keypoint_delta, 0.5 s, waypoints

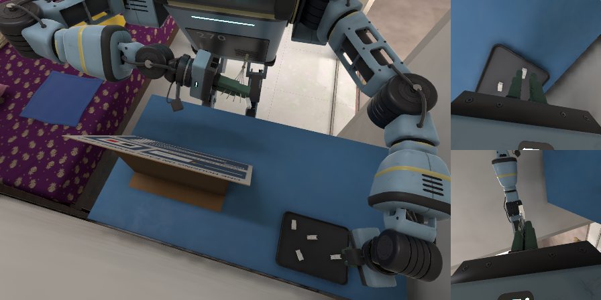R 43 419 351, 95 20 -25, -19 98 6, 1. L 314 645 8, 1 100 -1, 5 -1 -100, 16. Base. Camera 699, 0 90 43, 100 0 0

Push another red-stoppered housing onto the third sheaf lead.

R500500500499504500501496500 L498535503501501500501501500 B500500500
